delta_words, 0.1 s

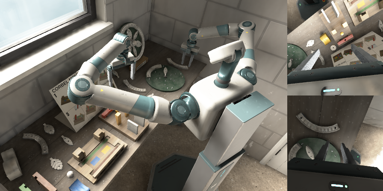R 408 1028 1396, 0 100 0, 88 0 -47, 47. L -67 841 945, 0 100 0, -85 0 -53, 128. Base. Camera 1116, 5 71 70, 100 -7 0

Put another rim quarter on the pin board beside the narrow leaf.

R left 5 away 5 ccw 4 L left 1 down 1 tipaway 0 B500500500
